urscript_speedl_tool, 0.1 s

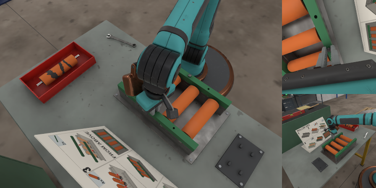R 34 545 258, 0 100 -1, -78 0 -63, 12. Camera 650, -2 86 50, 100 2 0

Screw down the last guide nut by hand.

speedl(in_tool([0.000, 0.000, 0.000, 0.01, 0.01, 2.09]), a=5)
rq_move(255)
